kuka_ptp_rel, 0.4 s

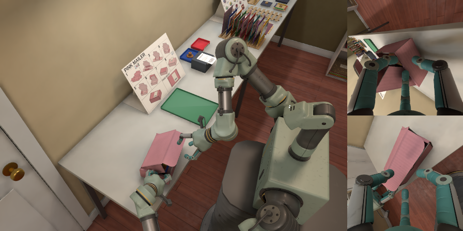R joints 133 6 -124 141 -138 76 116, 412 -40 176, 62 4 -79, -78 -5 -62, 56, tips 0 -36 147, 32 18 147, -31 18 147. L joints 52 43 -52 107 -110 79 121, 483 88 71, 7 -72 -69, -6 69 -72, 36, tips 0 26 147, 22 -14 146, -22 -12 146. Torso joints 265. Base. Camera 228 570 1105, 24 -62 -75, -93 -36 0

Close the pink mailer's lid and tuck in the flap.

R: PTP_REL {A1 -3.13, A2 -9.57, A3 -3.78, A4 -1.75, A5 -6.65, A6 9.10, A7 6.46}
L: GRIP(37.5)
L: SET_index({index_x -0.3, index_y 1.0, index_z 0.5})
L: SET_middle({middle_x -0.5, middle_y -1.2, middle_z 0.5})
